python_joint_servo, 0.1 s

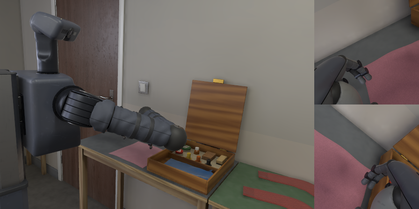R joints 67 31 -80 104 38 -75 66, 561 -63 79, 0 0 -100, 99 15 0, 42, tips 15 18 124, 24 75 126, 6 76 125, -10 40 66, -22 39 59. L joints 72 50 -91 118 -147 64 -85, 533 133 79, 8 -27 -96, -99 -15 -4, 42, tips 15 -18 124, 24 -75 125, 7 -76 125, -10 -40 66, -22 -39 59. Torso joints 699. Base. Camera -266 -884 564, 69 69 -22, 71 -70 6
right.servo_j([1.172, 0.550, -1.401, 1.818, 0.656, -1.316, 1.145])
right.gripper.move(0.042)
right.move_thumb(0.015, 0.018, 0.124)
right.move_index(0.024, 0.075, 0.126)
right.move_middle(0.006, 0.076, 0.125)
right.move_ring(-0.010, 0.040, 0.066)
right.move_little(-0.022, 0.039, 0.059)
left.servo_j([1.250, 0.866, -1.592, 2.054, -2.570, 1.110, -1.481])
left.gripper.move(0.042)
left.move_thumb(0.015, -0.018, 0.124)
left.move_index(0.024, -0.075, 0.125)
left.move_middle(0.007, -0.076, 0.125)
left.move_ring(-0.010, -0.040, 0.066)
left.move_little(-0.022, -0.039, 0.059)
torso.move(0.699)
base.move(0.000, 0.000, 0.000)

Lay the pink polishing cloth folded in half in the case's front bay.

right.servo_j([1.168, 0.547, -1.402, 1.816, 0.650, -1.315, 1.149])
right.move_middle(0.006, 0.075, 0.125)
right.move_little(-0.021, 0.039, 0.059)
left.servo_j([1.248, 0.869, -1.592, 2.055, -2.573, 1.107, -1.481])
left.move_thumb(0.015, -0.019, 0.124)
left.move_index(0.023, -0.075, 0.125)
left.move_middle(0.007, -0.075, 0.125)
left.move_ring(-0.010, -0.040, 0.065)
left.move_little(-0.021, -0.039, 0.059)
